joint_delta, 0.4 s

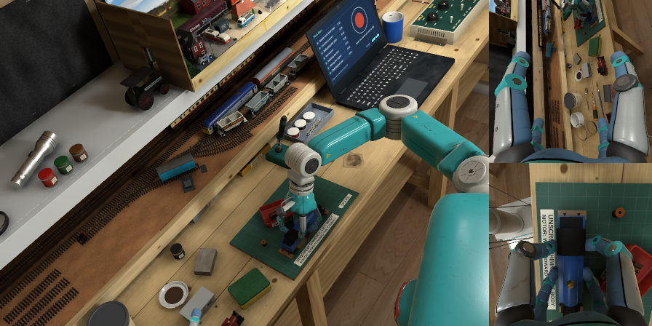R joints 61 62 -52 109 -90 79 -63, 459 -220 50, 8 29 -95, 50 -84 -21, 46, tips 0 -29 123, 31 0 123, 0 31 123, -30 0 123. L joints 52 70 0 107 -68 81 -125, 446 269 347, 39 -76 -52, -91 -24 -34, 126, tips 0 73 123, 73 0 123, 0 -73 123, -73 0 123. Torso joints 438. Base. Camera 84 495 1090, 41 -60 -68, -90 -38 -20

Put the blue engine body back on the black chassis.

R503500501498503503499509t500496500i505500500m500504500r495500500 B500500500
